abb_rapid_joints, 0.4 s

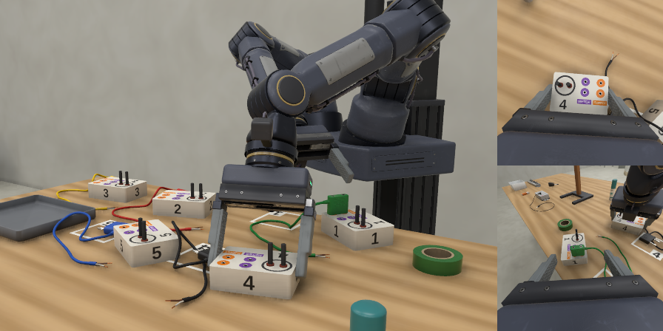R joints -38 90 32 56 19 9 104, 387 472 81, 2 89 -46, 100 -2 0, 92. L joints 55 58 40 56 101 -47 51, 574 654 25, 30 40 -87, 80 -60 0, 100. Torso joints 493. Camera 785 1186 263, -35 -92 -20, -94 35 0
T_ROB_R: MoveAbsJ [-38.3,89.6,31.5,55.9,19.1,9.3,103.9], vmax, fine, tool0;
T_ROB_R: g_MoveTo 91.6;
T_ROB_L: MoveAbsJ [55.0,57.9,39.7,56.5,101.1,-47.1,51.0], vmax, fine, tool0;
T_ROB_L: g_MoveTo 99.5;
Set_torso [492.9];

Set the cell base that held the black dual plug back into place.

T_ROB_R: MoveAbsJ [-40.4,89.0,30.6,55.9,19.7,10.0,105.0], vmax, fine, tool0;
T_ROB_L: MoveAbsJ [51.6,61.8,40.2,48.2,102.3,-49.5,47.0], vmax, fine, tool0;
T_ROB_L: g_MoveTo 87.8;
